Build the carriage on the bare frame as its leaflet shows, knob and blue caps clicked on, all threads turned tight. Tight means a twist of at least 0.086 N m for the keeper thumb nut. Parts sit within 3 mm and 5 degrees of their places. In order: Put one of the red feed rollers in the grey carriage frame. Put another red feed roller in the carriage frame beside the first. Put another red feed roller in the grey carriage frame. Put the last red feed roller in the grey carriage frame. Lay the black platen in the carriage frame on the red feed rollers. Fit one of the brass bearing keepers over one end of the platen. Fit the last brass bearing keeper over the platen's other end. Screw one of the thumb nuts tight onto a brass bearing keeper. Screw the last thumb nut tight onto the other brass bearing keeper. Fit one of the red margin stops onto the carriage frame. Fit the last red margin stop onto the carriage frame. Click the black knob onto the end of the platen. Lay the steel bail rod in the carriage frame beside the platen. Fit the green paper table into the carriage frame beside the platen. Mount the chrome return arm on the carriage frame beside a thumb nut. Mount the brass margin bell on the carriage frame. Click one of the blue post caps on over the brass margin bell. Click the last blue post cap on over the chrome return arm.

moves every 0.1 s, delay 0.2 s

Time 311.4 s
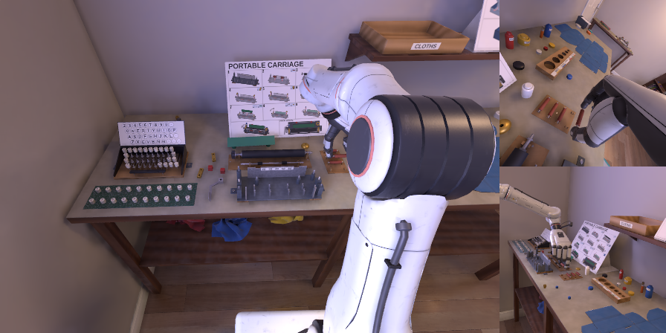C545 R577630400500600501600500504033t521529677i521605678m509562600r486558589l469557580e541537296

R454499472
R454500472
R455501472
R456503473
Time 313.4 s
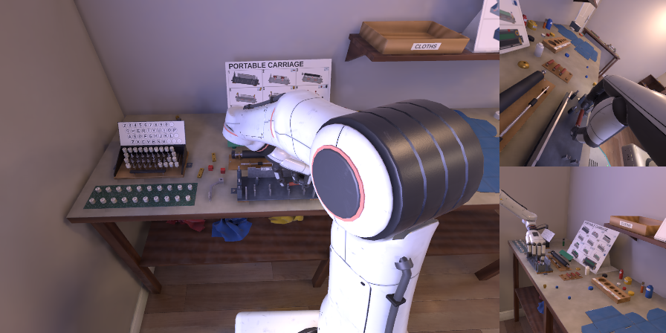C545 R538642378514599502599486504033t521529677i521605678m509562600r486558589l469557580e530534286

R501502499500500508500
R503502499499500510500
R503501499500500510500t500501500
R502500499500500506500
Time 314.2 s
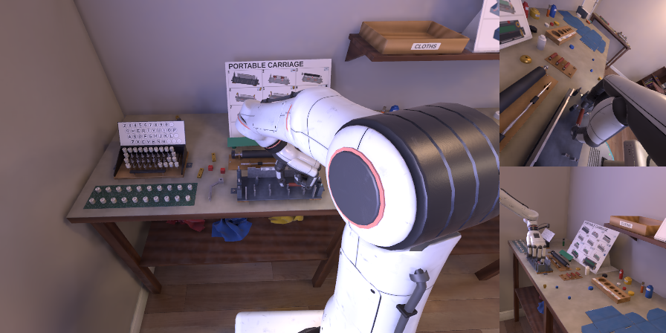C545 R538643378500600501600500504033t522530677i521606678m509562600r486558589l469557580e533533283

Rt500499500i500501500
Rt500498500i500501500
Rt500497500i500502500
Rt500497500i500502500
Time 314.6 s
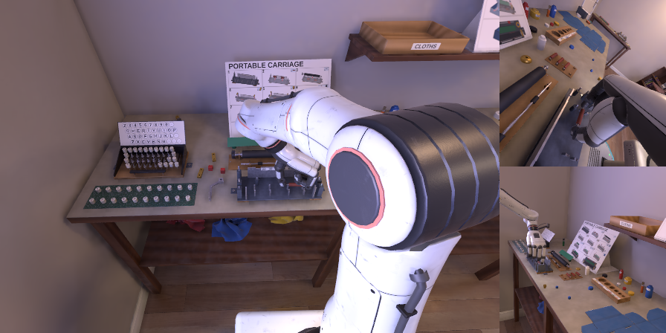C545 R538643378500600501600500504034t521529677i521608679m509562600r486558589l469557580e533533283

Rt500497500i500503500
Rt500497500i500501500m500500501r500500501l500500501
Ri500499500m500500503r500500503l500500502
Rm500500504
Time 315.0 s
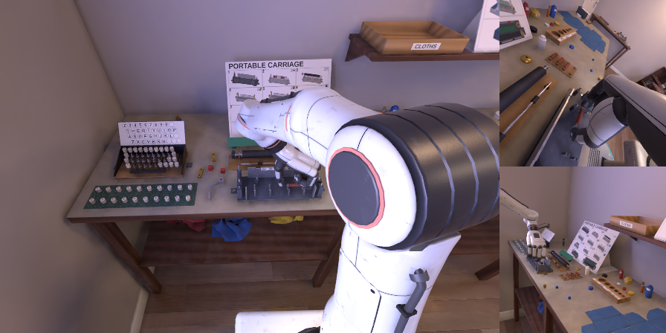C545 R538643378500600501600500504039t521526677i521611679m509562600r486558589l469557581e533533283

Rt500499500m500500504r500500503l501500502
hold
R501498500l501499501
R501493499i500499499r500499501l500499501
R500488499l500499501
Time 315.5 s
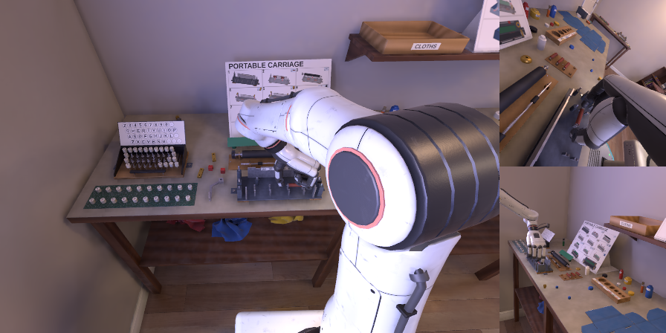C545 R538643378500600501600500504040t522525677i521610679m509562605r486558593l470557583e533533283

R500485499
R501486499
R501492499
hold
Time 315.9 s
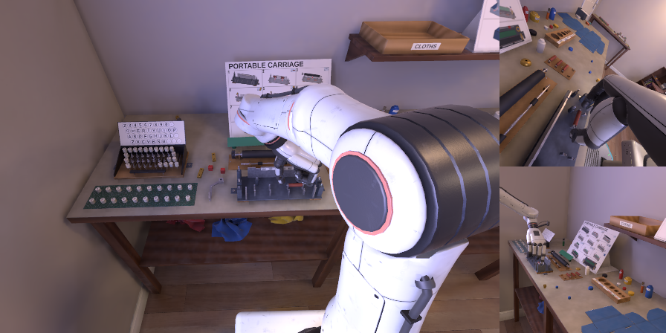C545 R537638378500600501600500504040t521524677i521609678m509562605r486557594l470555584e534533280

hold
hold
hold
R508483505t500498500i500501500
R516470511
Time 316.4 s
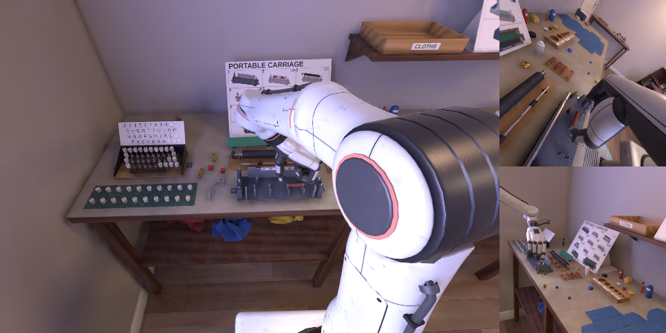C545 R538637378500600501600500504040t521524677i521609678m509562605r486557594l470555584e534533280

R527475519
R536490526
R541498530
R542499530
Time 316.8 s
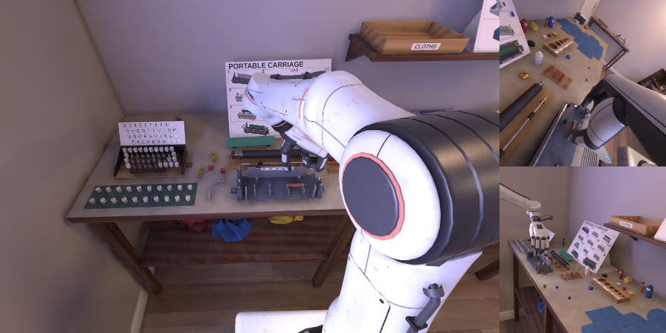C545 R544628383500600501600500504042t522523677i521609678m509562605r486557594l470555584e535532281

R541499530
R541500530
R541501530
R540504528
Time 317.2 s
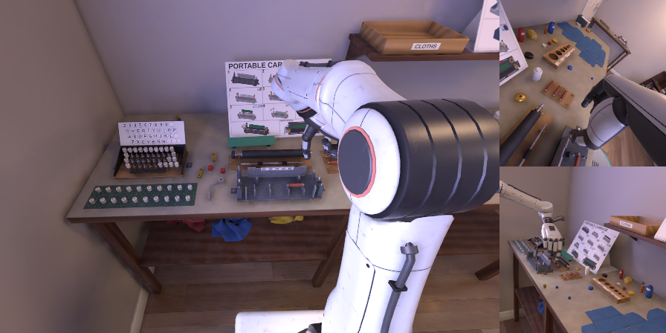C545 R561627396499600500600501504042t522523677i521609678m509562605r486557594l470555584e537535291

R532513522
R523523516
R512529508
R504528502
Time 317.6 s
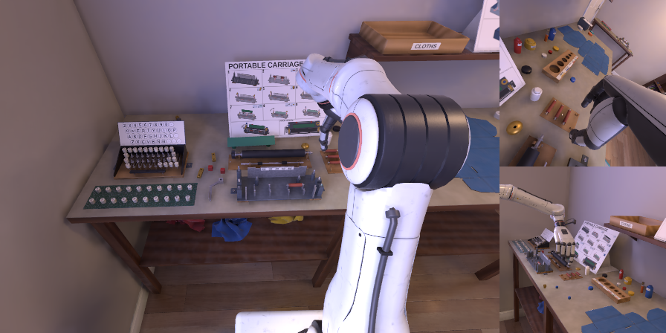C545 R579631409499600500600501504042t522523677i521610678m509562605r486557594l470555584e542542304

R500517499
R500506499
hold
hold
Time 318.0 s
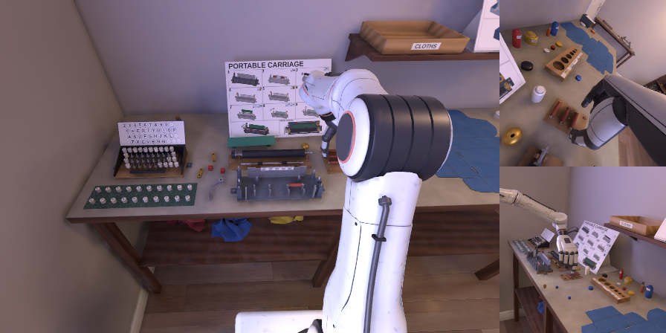C545 R581641411500600500600500504042t522523677i521610678m509562605r486557594l470555584e543543306

R500510499
R500520498
R500520498
R500512499
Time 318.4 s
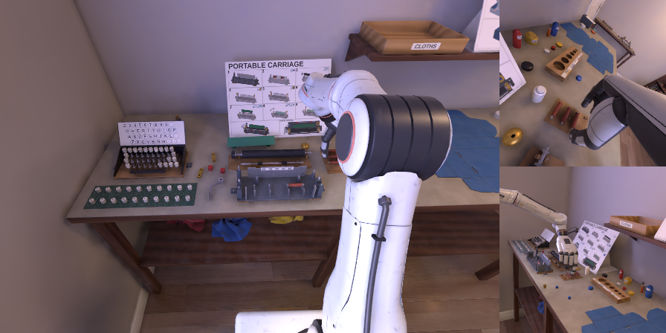C545 R581642411500600501600500504042t522523677i521610678m509562605r486557594l470555584e543543307

R500505499
hold
hold
Rt500504500i500498500
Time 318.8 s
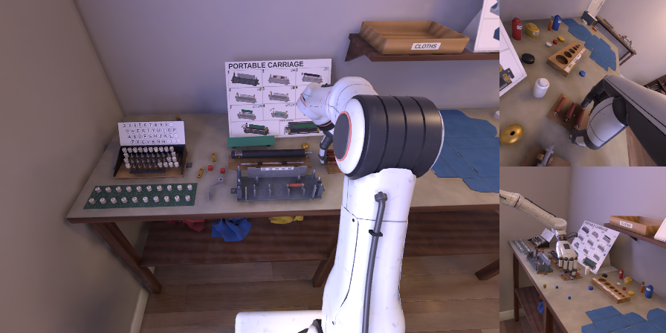C545 R581649411500600501600500504042t522523677i521610678m509562605r486557594l470555584e543545309

Rt500506500i500496500
Rt500506500i500496500
Rt500505500i500496500
Rt500505500i500496500
Rt499500500i500501500
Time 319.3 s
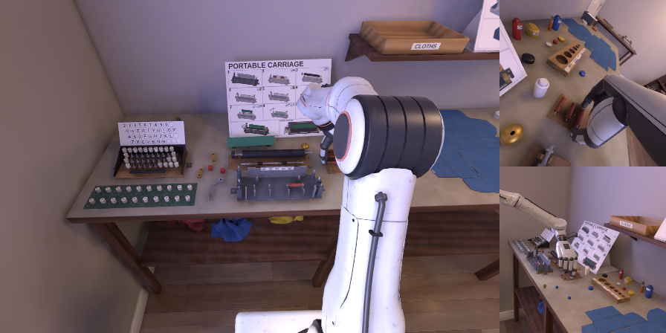C545 R581649411500600501600500504035t522528677i521606678m509562605r486557594l470555584e543544309

Rt500502500i500498500m500500499r499501499l501500499
Rm500500497r499501497l501501498
Rm500500496r500501496l500501497
Rt500503500i500497500
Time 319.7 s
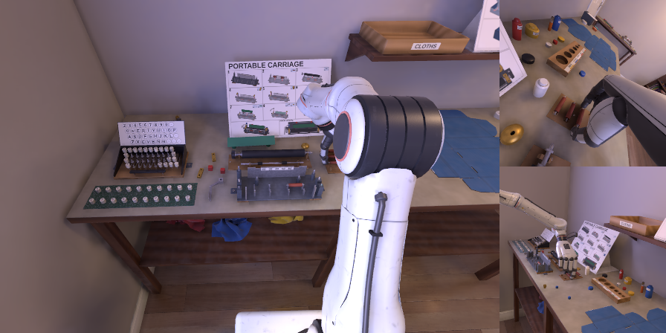C545 R581649411500600501600500504034t521529677i521606678m509562604r486557593l470555584e543544309

Rm500500498r500500498l500500498
hold
Rt500504499m500500499r500500499
R500499499
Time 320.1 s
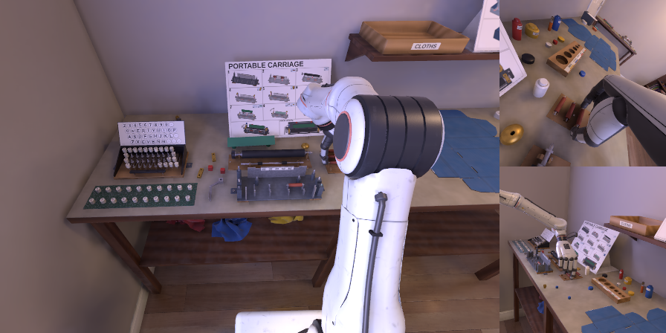C545 R581649411500600501600500504033t521529677i521606678m509562601r486558590l469556581e543544309

R500494499
R500486499
R500473499
R500462498
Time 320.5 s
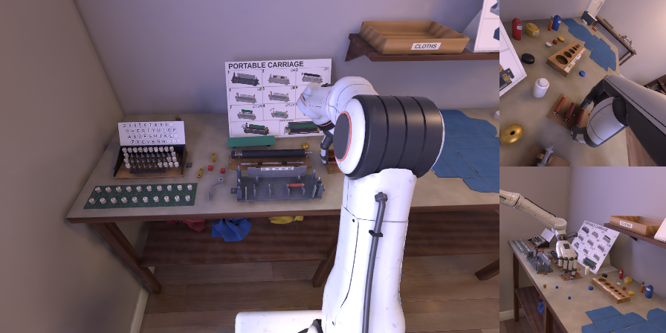C545 R581647410500600501600500504033t521530677i521606678m509562600r486558589l469556580e543544308

R496458494498500500500
R489462488496500500500
R480473479493500500500
R473484471489500500500
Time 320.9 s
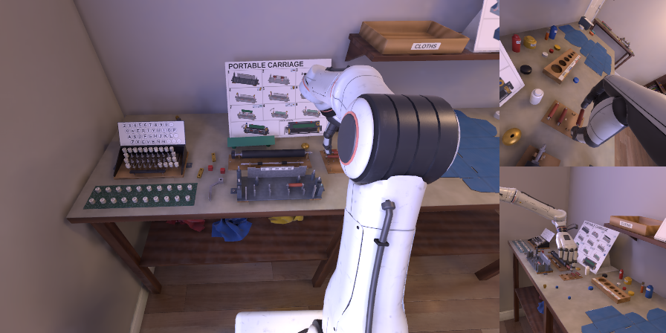C545 R580634409500600500600500504033t521530677i521606678m509562600r486558589l469556580e542541304

R469491467487500499500
R468494466487501499500
R467495465487501500500
R468496465487501500500
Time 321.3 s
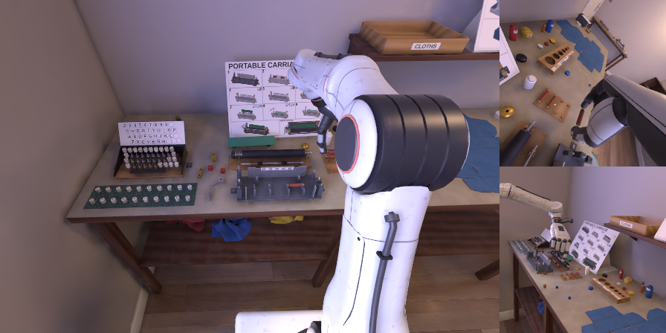C545 R570625397501599487600500504033t521530677i521606678m509562600r486558589l469556580e539539299

R468496464486501500500
R470496467487500501500
R481497479491500501500
R494499492
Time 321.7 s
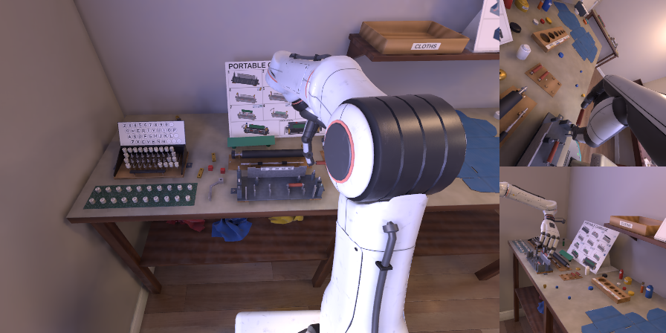C545 R554623380501595468600499503033t521530677i521606678m509562600r486558589l469556580e534537295

hold
hold
hold
hold
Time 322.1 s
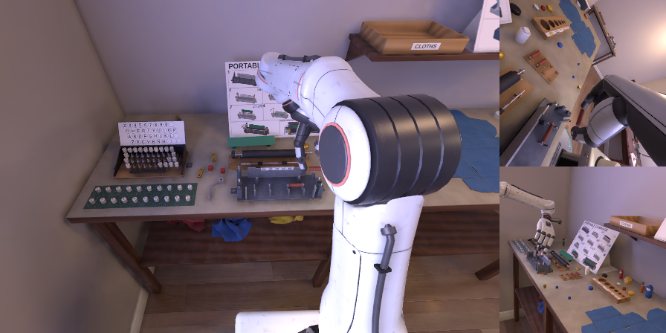C545 R551622376501593463600500503033t521530677i521606678m509562600r486558589l469556580e534537295

B499504501
B496514504
B493525507
B493527507
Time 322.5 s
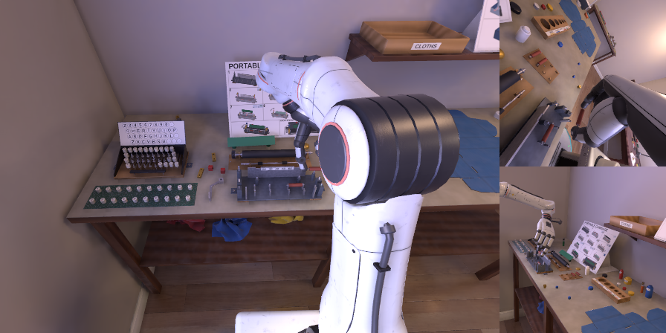C545 R551622376501593462600500503033t521530677i521606678m509562600r486558589l469556580e534538295

B495517505
hold
hold
hold
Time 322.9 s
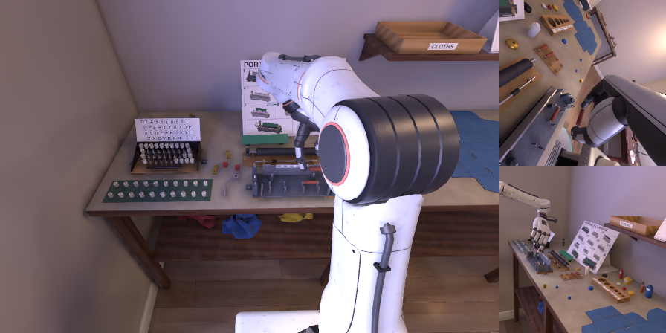C545 R551622376501593462600500503033t521530677i521606678m509562600r486558589l469556580e535537296

hold
hold
hold
hold
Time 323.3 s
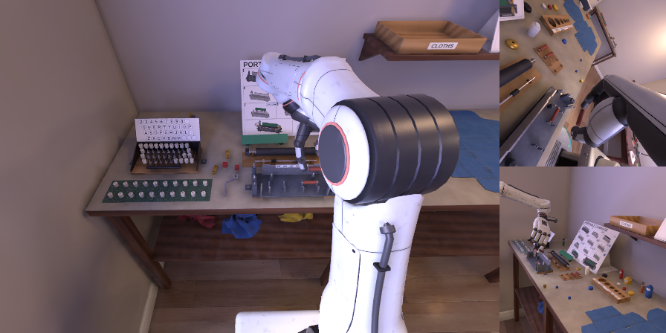C545 R551622376501593462600500503033t521530677i521606678m509562600r486558589l469556580e534538296

R501519499501500500500
R501538498
R501544498501500500500
R501534499
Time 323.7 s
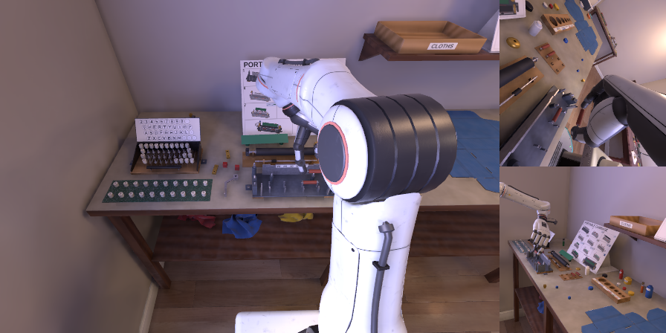C545 R551628376501593463600500503033t521530677i521606678m509562600r486558589l469556580e534538296

R500520498
hold
hold
hold
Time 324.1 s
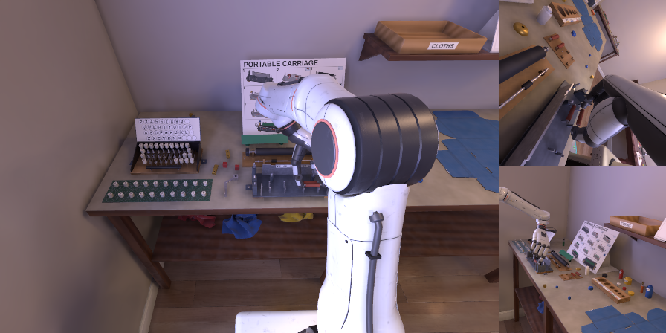C545 R551641376501593463600500502033t521530677i521606678m509562600r486558589l469556580e533540300

R500500500501500494500
R499502501501500488500
R498504500500500489500
R499504499500501494500
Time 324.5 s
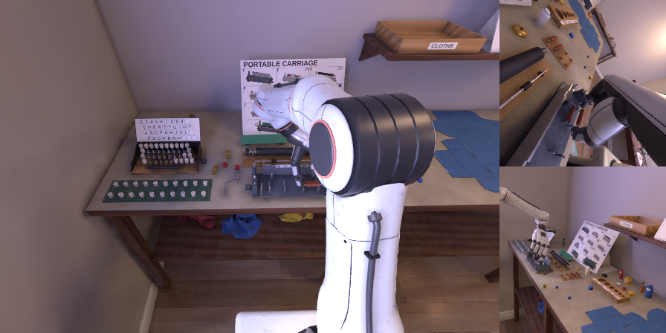C545 R551641376507593464600494502033t521530677i521606678m509562600r486558589l469556580e533540300

R499502499
R498500499500500500500
R499500499500500504500
R501502499500500508500
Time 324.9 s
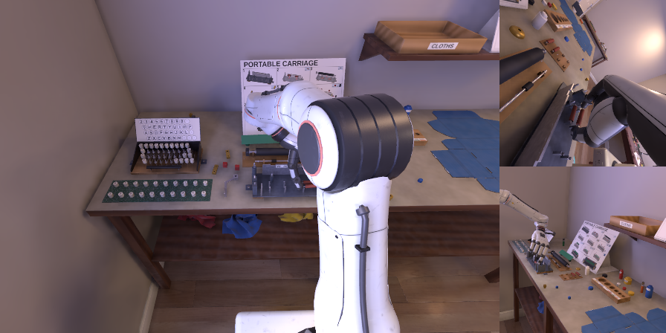C545 R551642376514592464599486502033t521530677i521606678m509562600r486558589l469556580e530542303

R504502499500500510500
R504502499500500509500
R502500499500500506500
hold
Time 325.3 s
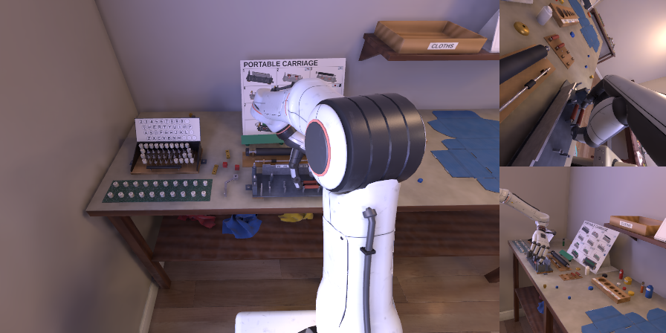C545 R551644376502593464600498502033t521530677i521606678m509562600r486558589l469556580e533540301

hold
hold
Rt500501500
R501498499i500499500
Rt500499500i500501500
